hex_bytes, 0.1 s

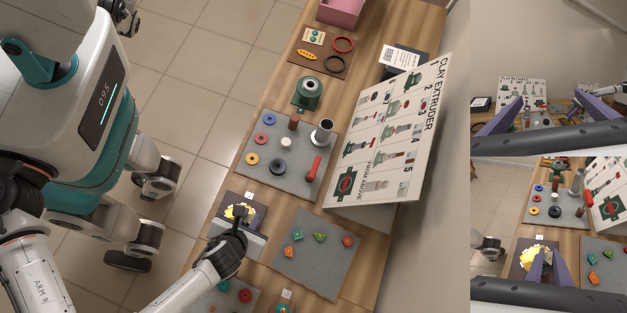R 46 956 261, 26 79 56, 90 0 -43, 21. L -80 620 709, 68 7 -73, -67 -33 -66, 128. Base. Camera 1011, 0 91 41, 100 -1 0

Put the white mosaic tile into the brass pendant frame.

800800800800800800E2A800800800800800800000800800800
